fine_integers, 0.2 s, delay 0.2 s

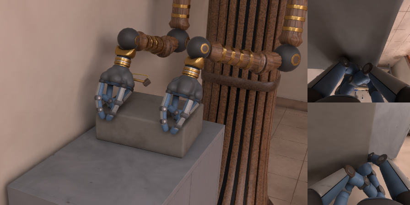R 673 -275 104, 46 -2 -89, 69 -62 37, 0, tips 0 37 114, 24 8 183, 6 25 183, 22 0 135. L 648 -31 102, 45 -7 -89, -62 69 -37, 0, tips 0 -37 113, -22 -1 133, -12 -34 185, -29 -14 184. Camera 1854 453 722, -84 -39 -38, -44 90 3
67287,-27548,10377,25681,12420,6166,0,0,3694,11428,2438,779,18271,621,2461,18292,2196,26,13541,64791,-3096,10248,-10428,25085,-3468,0,0,-3732,11332,-2197,-63,13318,-1213,-3427,18513,-2885,-1354,18442

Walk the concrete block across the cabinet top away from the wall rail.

64135,-26666,10096,25588,12791,6062,0,0,3455,12123,653,-477,17425,-307,583,17453,2831,-105,12383,60240,-2635,10198,-10637,25014,-3377,0,0,-3404,12168,-2711,120,12197,398,-814,17514,-626,570,17420
